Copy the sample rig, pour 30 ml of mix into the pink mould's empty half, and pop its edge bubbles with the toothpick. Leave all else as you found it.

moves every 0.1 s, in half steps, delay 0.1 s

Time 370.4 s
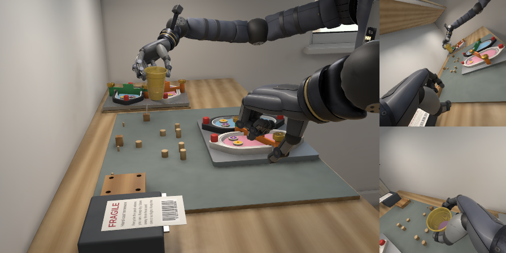C519 R475550509526568432407498462054t515511624i523581626m506580625r490543556l478541551e555529583 L526554382477591534550541424022t515479624i515428625m506457574r490460566l478461559e625529351

R554488446510444502500
R556492446510444502500
R564496442507444508500e475486453
R569498436504446510500
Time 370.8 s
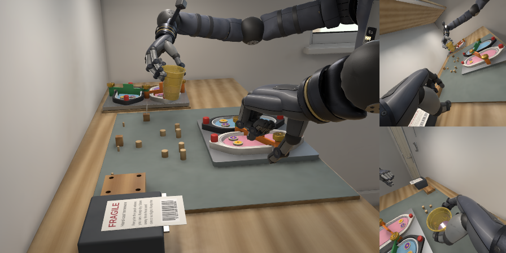C519 R486548499547572450428500431054t515511624i523581625m506580625r490543556l478541551e550527575 L526554382477591534550541424022t515479624i515428625m506457574r490460566l478461559e625529351

R573502434502446511500
R574504433500446513500
R573506432500444516500
R575506430502444514500
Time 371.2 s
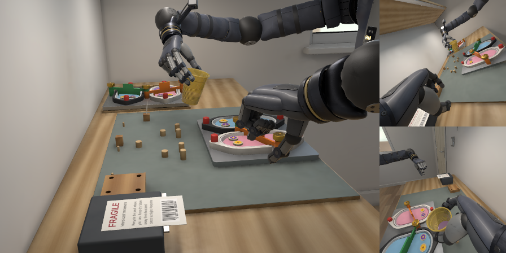C519 R502549486557578473461496408054t515511624i523581625m506580625r490543556l478541551e547527565 L526554382477591534550541424022t515479624i515428625m506457574r490460566l478461559e625529351

R576506432502446514500
R576506432500446513500e490496437
R577508433500446513500e489490433
R577506433500446513500
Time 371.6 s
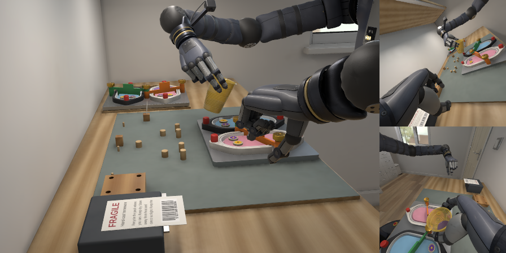C519 R518551472554584497502495400054t515511624i523581625m506580625r490543556l478541551e544527551 L526554382477591534550541424022t515479624i515428625m506457574r490460566l478461559e625529351

R577506433500446513500
R573506437500448516500
R562508449497458518500
R548508464493468519500
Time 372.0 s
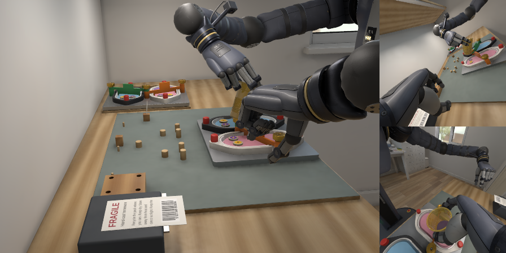C519 R534552458542589517542498409054t515511624i523581625m506580625r490543556l478541551e543525535 L526554382477591534550541424022t515479624i515428625m506457574r490460566l478461559e625529351

R531508484484482527500
R517510498479494534500
R511510506478500532500e499510559
R508506506481502527500
